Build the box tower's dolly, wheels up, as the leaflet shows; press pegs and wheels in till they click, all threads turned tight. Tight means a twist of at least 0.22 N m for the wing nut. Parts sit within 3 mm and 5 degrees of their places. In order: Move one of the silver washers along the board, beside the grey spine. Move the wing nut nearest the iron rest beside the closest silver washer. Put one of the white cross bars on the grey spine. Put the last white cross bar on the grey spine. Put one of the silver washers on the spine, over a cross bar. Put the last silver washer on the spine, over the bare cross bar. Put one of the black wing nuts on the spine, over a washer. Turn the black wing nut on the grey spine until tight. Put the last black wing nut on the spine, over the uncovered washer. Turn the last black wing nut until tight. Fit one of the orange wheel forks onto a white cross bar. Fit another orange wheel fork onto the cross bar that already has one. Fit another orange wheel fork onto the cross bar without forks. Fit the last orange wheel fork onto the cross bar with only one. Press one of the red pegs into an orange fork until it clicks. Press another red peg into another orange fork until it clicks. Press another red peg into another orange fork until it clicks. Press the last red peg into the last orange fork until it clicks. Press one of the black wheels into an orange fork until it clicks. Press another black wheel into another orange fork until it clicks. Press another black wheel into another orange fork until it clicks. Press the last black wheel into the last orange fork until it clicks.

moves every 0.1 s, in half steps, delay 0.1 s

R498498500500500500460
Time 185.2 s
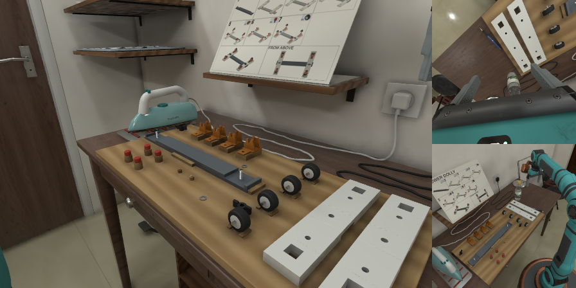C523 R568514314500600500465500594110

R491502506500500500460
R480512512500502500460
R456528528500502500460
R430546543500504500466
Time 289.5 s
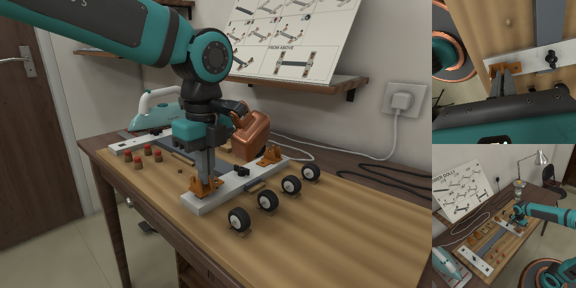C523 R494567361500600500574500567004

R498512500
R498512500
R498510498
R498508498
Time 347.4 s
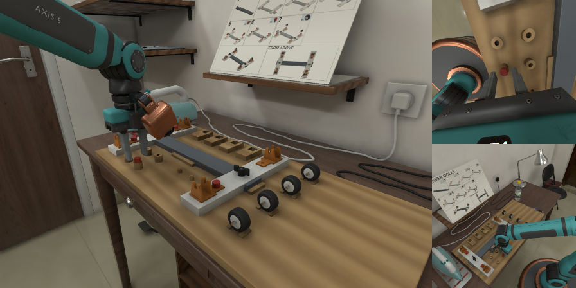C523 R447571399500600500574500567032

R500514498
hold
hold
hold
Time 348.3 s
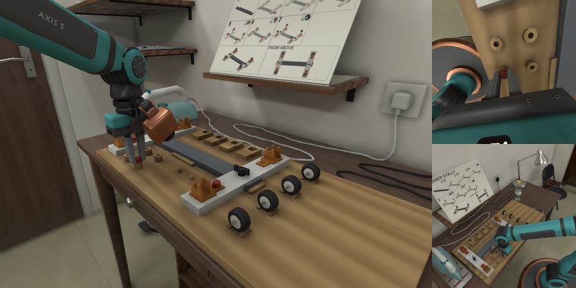C523 R447573399500600500574500567016

R500476498
R500452498
R502424498
R515412495
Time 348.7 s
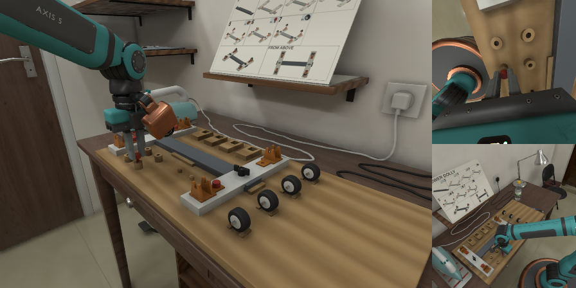C523 R448569399500600500574500567016

R540414495
R570440492
R598468491
R620490489
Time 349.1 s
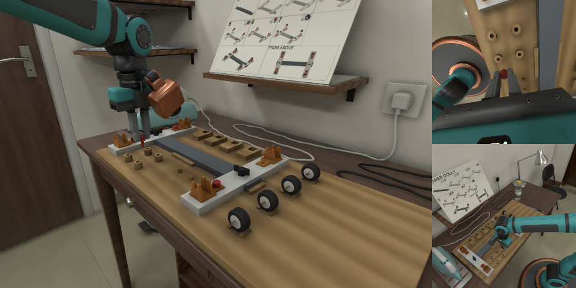C523 R454557398499600500574500567016

R632504489
R640508488
R644512487
R646512485
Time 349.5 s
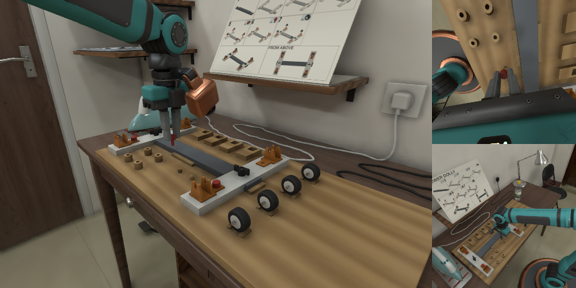C523 R474557397499600500574501567016

R646512485
R646514485
R646512487
R646514487
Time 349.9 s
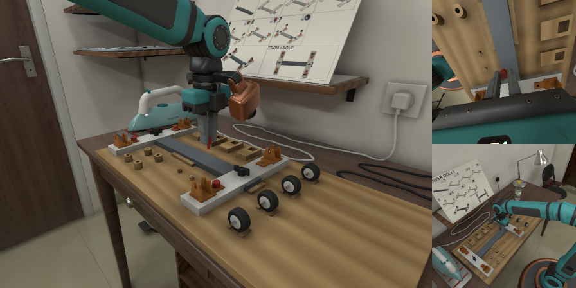C523 R497559395499600500574501567016

R644512487
R632514487
R614514488
R583518490
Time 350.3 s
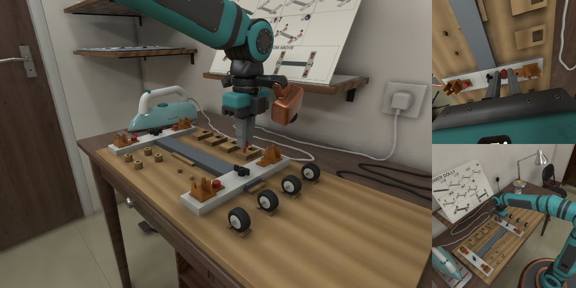C523 R519561393499600500574501567016

R552524493
R526528496
R510522498
R502514500
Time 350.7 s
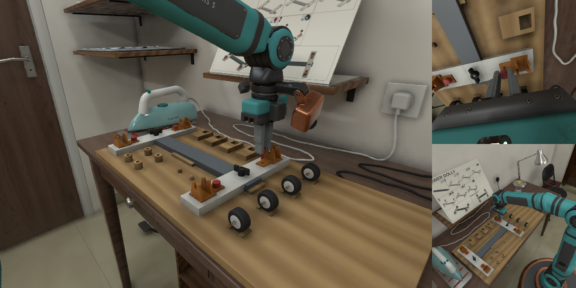C523 R527566392500600500574500567016

R500506500
hold
hold
hold
R500500498
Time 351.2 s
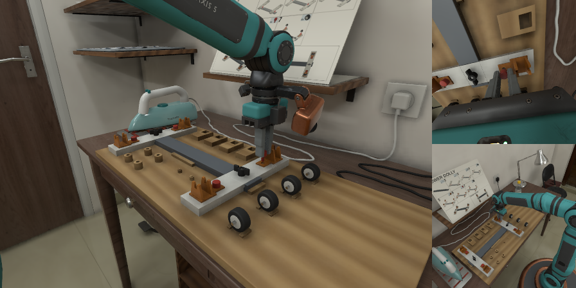C523 R527567393500600500574500567016

R500504498500498498500
R500508498
R498510498
R498510498
R498512498
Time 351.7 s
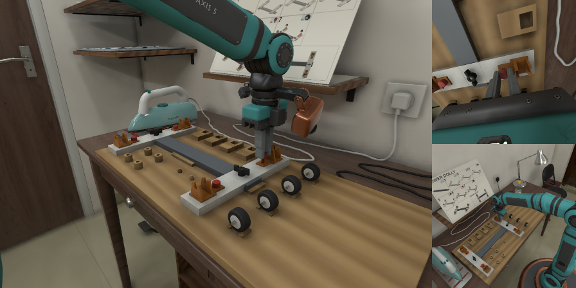C523 R527568393501600500574500568016

R500512498
R500512498
R500510498
hold
